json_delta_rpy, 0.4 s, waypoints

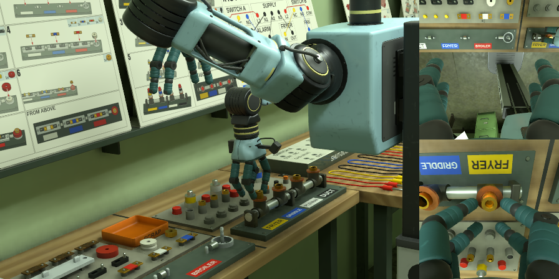R 376 -56 84, -4 -3 -100, 0 100 -3, 27, tips 19 -21 131, 19 22 131, -19 16 130, -19 -17 130. L 359 203 388, 0 0 -100, 0 -100 0, 112, tips 19 66 131, 19 -66 131, -19 -66 131, -19 66 131. Base. Camera -544 1279 597, 60 -77 -23, -79 -60 -5

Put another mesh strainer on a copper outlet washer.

{"right": {"position": {"x": 34.5, "y": 0.2, "z": 29.3}, "rotation": {"roll": 1.5, "pitch": 0.7, "yaw": 0.3}, "grip": 0.27, "thumb": {"thumb_x": 0.0, "thumb_y": -1.7, "thumb_z": 0.0}, "index": {"index_x": 0.0, "index_y": 2.3, "index_z": -0.1}, "middle": {"middle_x": 0.0, "middle_y": 5.7, "middle_z": 1.2}, "ring": {"ring_x": 0.0, "ring_y": -5.1, "ring_z": 0.8}}, "left": {"position": {"x": -0.2, "y": 0.0, "z": 0.1}, "rotation": {"roll": 0.0, "pitch": -0.1, "yaw": 0.0}}}
